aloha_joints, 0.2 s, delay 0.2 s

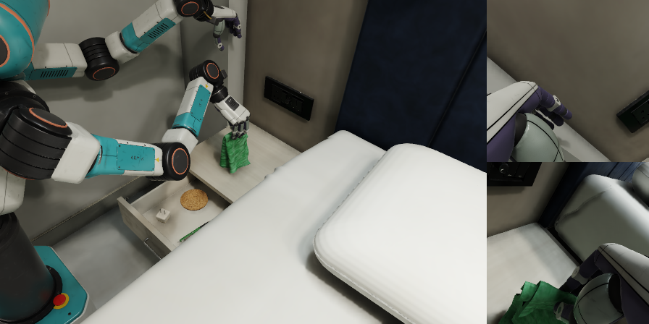R joints 71 0 -31 70 -17 -112 93, 733 -132 270, 6 1 -100, 25 -97 1, 3, tips 15 38 123, 21 56 121, 4 56 123, -12 50 120, -28 52 107. L joints 92 3 -37 77 11 -88 36, 819 1 512, 26 0 -97, -97 0 -26, 59, tips 15 -10 122, 21 -85 123, 4 -85 123, -13 -86 120, -27 -87 105. Torso joints 37. Camera 28 -778 1035, 55 48 -69, 69 -73 4
[1.614, 0.044, -0.653, 1.336, 0.193, -1.527, 0.621, 0.64, 0.015, -0.010, 0.122, 0.021, -0.085, 0.123, 0.004, -0.085, 0.123, -0.013, -0.086, 0.120, -0.027, -0.087, 0.105, 1.231, 0.005, -0.540, 1.223, -0.302, -1.958, 1.616, 0.03, 0.015, 0.038, 0.123, 0.021, 0.056, 0.121, 0.004, 0.056, 0.123, -0.012, 0.050, 0.120, -0.028, 0.052, 0.107, 0.037]

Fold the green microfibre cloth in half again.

[1.614, 0.044, -0.653, 1.336, 0.193, -1.527, 0.621, 0.64, 0.015, -0.010, 0.122, 0.021, -0.085, 0.123, 0.004, -0.084, 0.123, -0.013, -0.086, 0.120, -0.027, -0.087, 0.105, 1.328, 0.023, -0.556, 1.179, -0.219, -1.886, 1.385, 0.00, 0.016, 0.053, 0.117, 0.021, 0.049, 0.119, 0.004, 0.052, 0.122, -0.012, 0.050, 0.120, -0.028, 0.052, 0.107, 0.037]
